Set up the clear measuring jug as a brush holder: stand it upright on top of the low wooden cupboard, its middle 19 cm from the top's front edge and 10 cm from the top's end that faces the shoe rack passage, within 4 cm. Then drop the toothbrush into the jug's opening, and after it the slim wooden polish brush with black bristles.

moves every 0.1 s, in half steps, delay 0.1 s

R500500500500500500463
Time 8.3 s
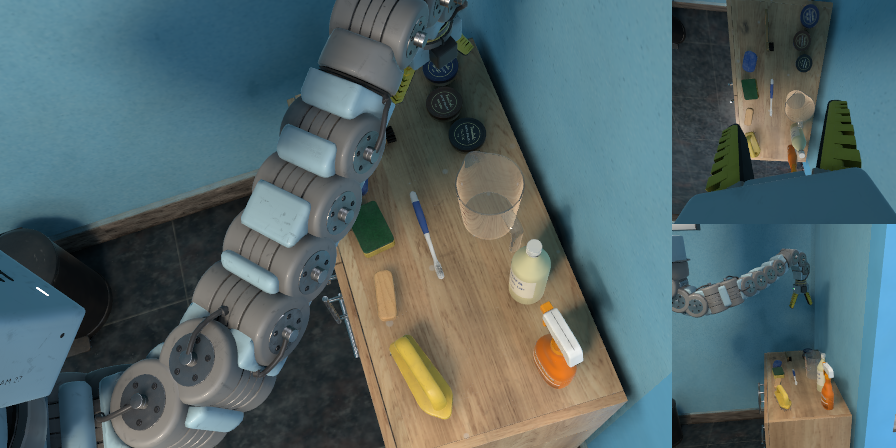C566 R493736404497599511582496556092e468677347

R501504498501502498500
R502510496503506499500
R503524493507512499500
R505536489512518497500
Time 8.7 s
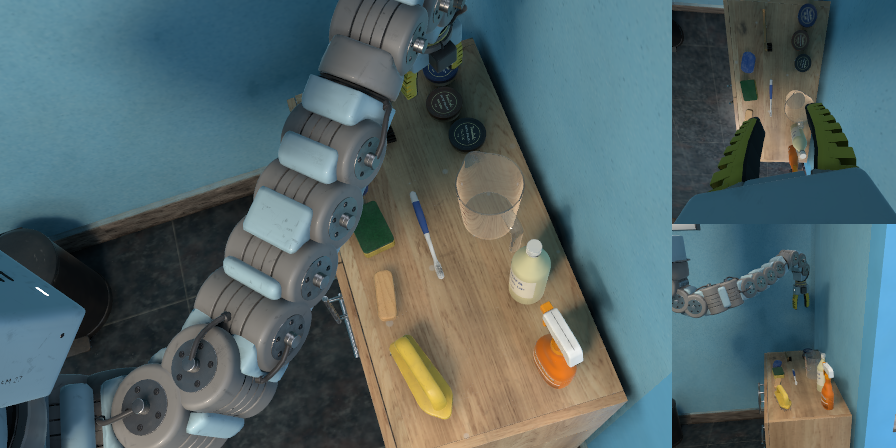C566 R493738404499599513584494553056e468678346

R504548484517524496500
R507554483519528495500
R504544491517522496500
R498524499512510497500
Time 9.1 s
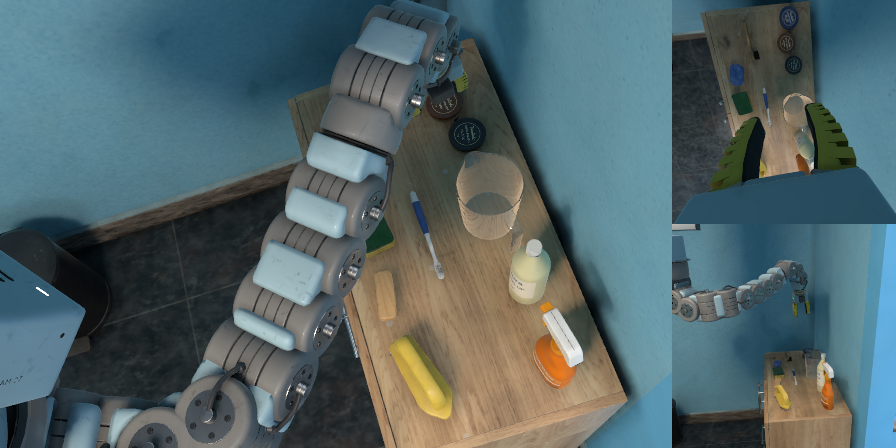C566 R494748400505597523592486536056e467690335

R502510501508506497500
R506512492504508500500e469584517
R502512496506508501500e460588527
R502518494506508502500e458578528
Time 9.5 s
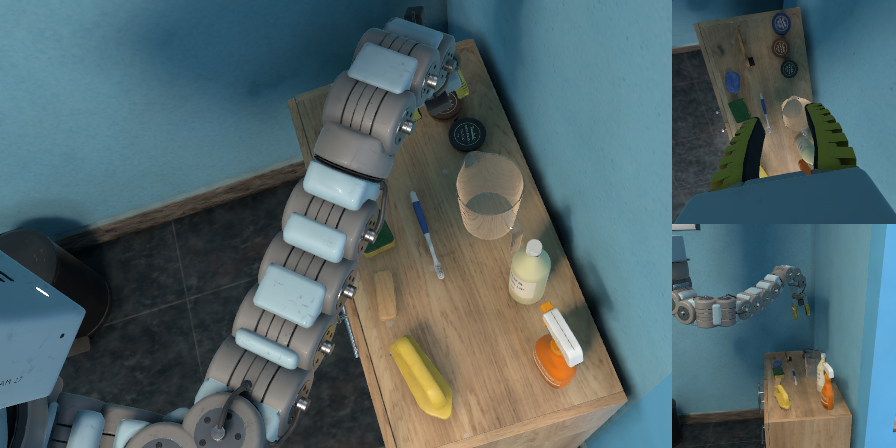C566 R494750401508596528593482531056e463699333

R502524490504510502500e460562527
R501524492502508501500e468544519
R502516494503506499500e476530516
R502512496503506499500e478522510
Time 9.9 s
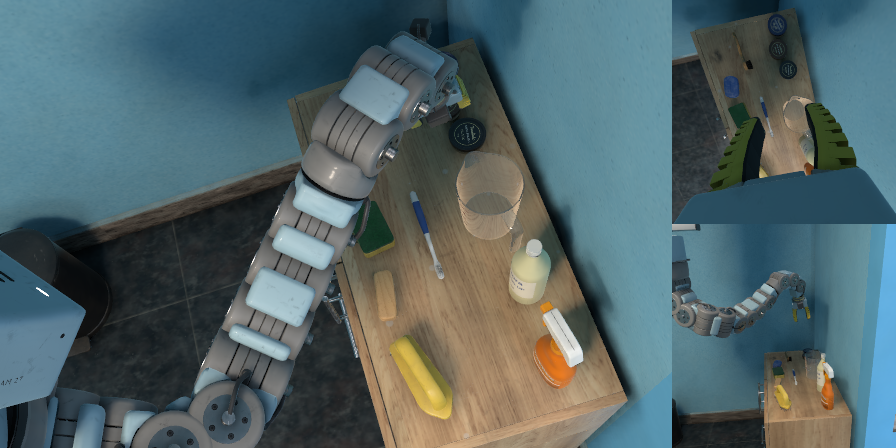C566 R495754399509594531595482525056e456712337

R502516496504508500500e476524510
R503526493509512499500e461540514
R504536491513516499500e449552517
R503544488513520499500e446558520
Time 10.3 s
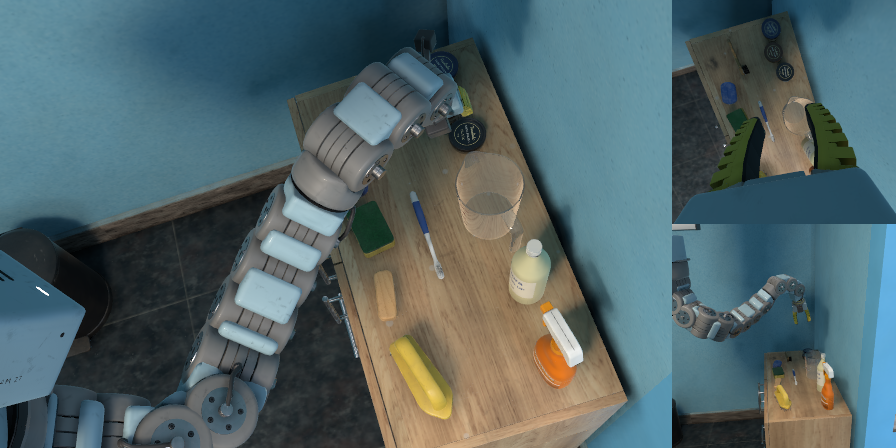C566 R496758398512592537597481517056e449719340

R506550485517524501500e446570518
R507558483522526500500e448580510
R508562482523528501500e451576497
R509564484523528501500
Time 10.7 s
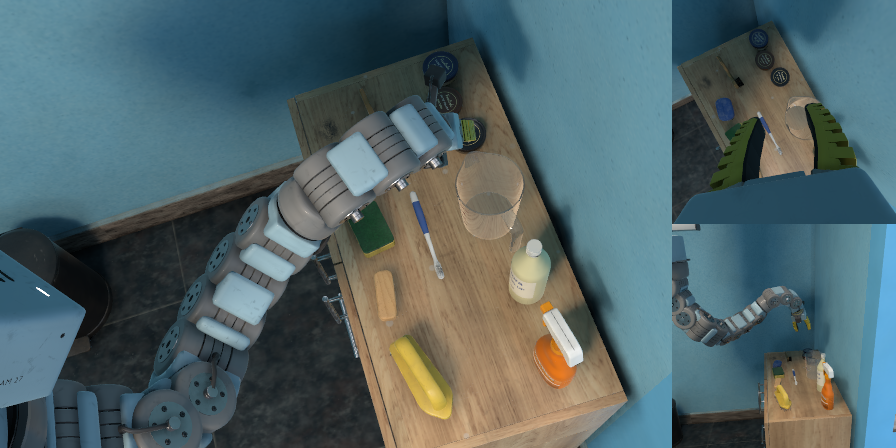C566 R497769394518586547598482496056e439733342

R510562482525528502500
R507560483527526503500
R508560482526526505500e466574472
R510558482528524505500e476582464
